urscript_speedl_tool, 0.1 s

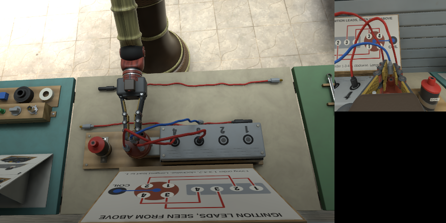R -156 695 180, 2 10 -99, -100 0 -2, 17. Camera 882, -6 94 34, 100 7 0

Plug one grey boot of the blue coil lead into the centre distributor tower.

speedl(in_tool([-0.016, 0.004, -0.006, 0.01, 0.08, 0.06]), a=5)
rq_move(255)
